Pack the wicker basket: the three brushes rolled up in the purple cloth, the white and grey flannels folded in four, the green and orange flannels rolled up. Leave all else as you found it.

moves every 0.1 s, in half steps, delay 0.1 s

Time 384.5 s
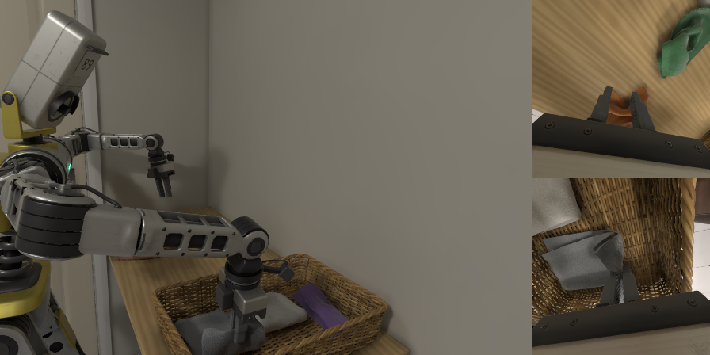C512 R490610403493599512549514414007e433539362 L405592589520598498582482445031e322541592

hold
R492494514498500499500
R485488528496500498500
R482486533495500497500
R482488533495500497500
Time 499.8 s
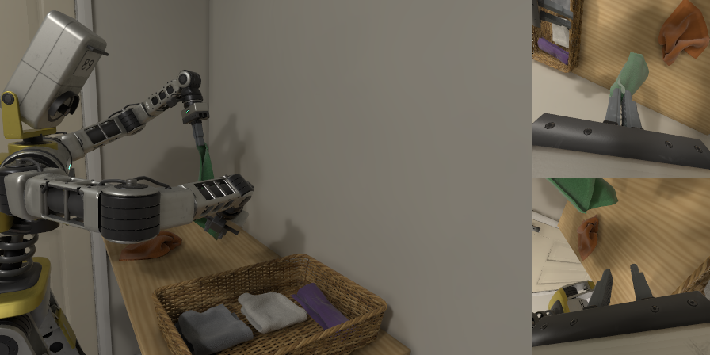C512 R468585479468571563589545494030e449541382 L447535544520596481443527578004e378519577

hold
hold
hold
hold
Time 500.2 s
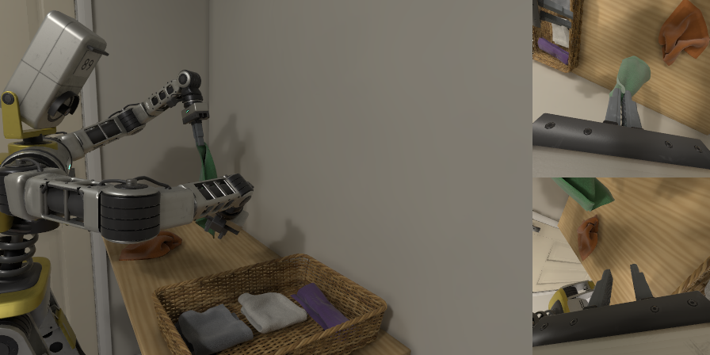C512 R468585479468571563589545494030e449541382 L447535544520596481443527578004e378519577

hold
hold
hold
hold
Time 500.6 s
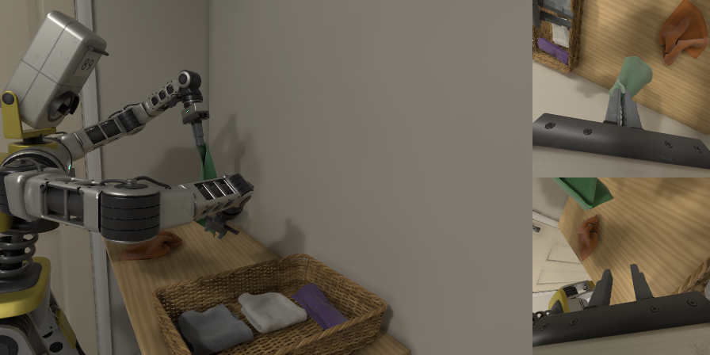C512 R468585479468571563589545494030e449541382 L447535544520596481443527578004e378519577

hold
hold
hold
hold
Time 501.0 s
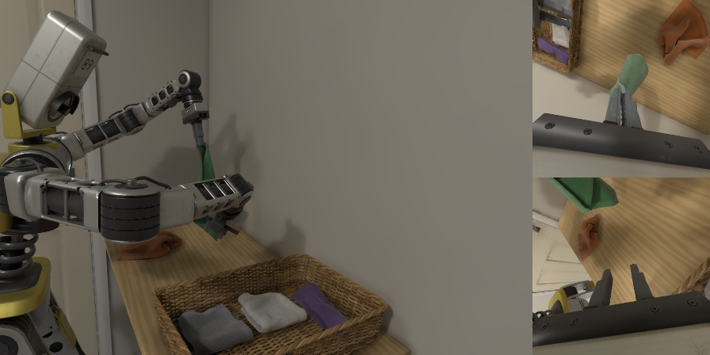C512 R468585479468571563589545494030e449541382 L447535544520596481443527578004e378519577

hold
hold
hold
hold
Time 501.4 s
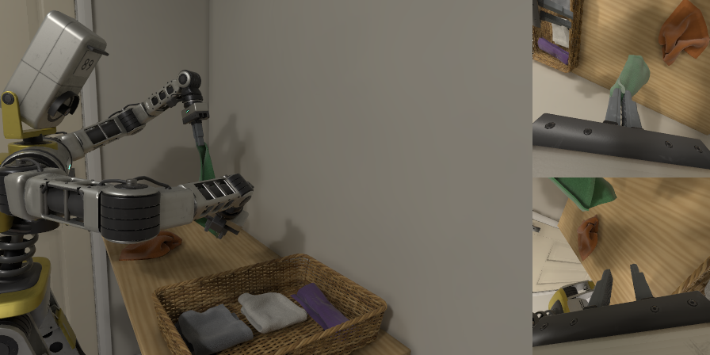C512 R468585479468571563589545494030e450541382 L447535544520596481443527578004e378519577

hold
hold
hold
hold
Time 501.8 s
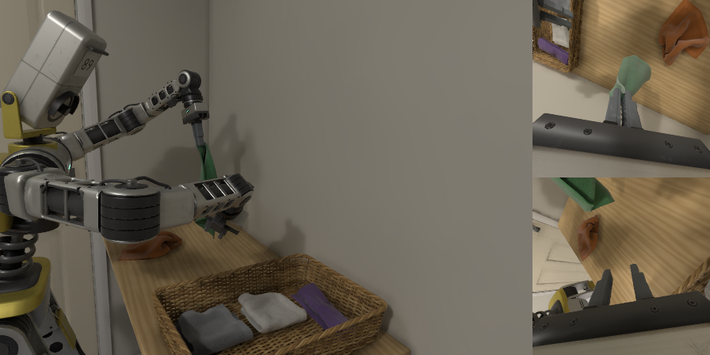C512 R468585479468571563589545494030e450541382 L447535544520596481443527578004e378519577

hold
hold
hold
hold
